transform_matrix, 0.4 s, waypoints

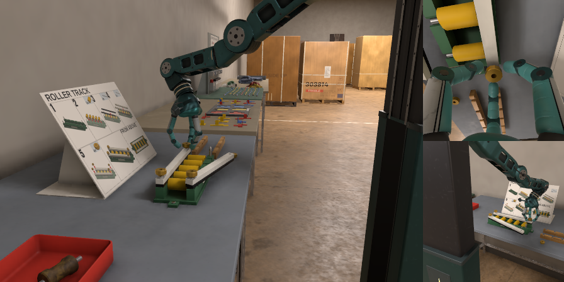R 499 -184 79, 1 -1 -100, 73 -68 1, 37, tips 0 -27 153, 23 13 152, -23 14 152. Base. Camera 346 901 349, 7 -97 -23, -100 -7 0
matrix: 0.683 0.731 0.013 0.499 0.731 -0.683 -0.006 -0.184 0.005 0.014 -1.000 0.079; gripper: 0.037; thumb: 0.000 -0.027 0.153; index: 0.023 0.013 0.152; middle: -0.023 0.014 0.152
base: 0.000 0.000 0.000

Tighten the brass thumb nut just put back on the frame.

matrix: -0.142 0.990 0.011 0.501 0.990 0.142 -0.005 -0.183 -0.007 0.010 -1.000 0.081
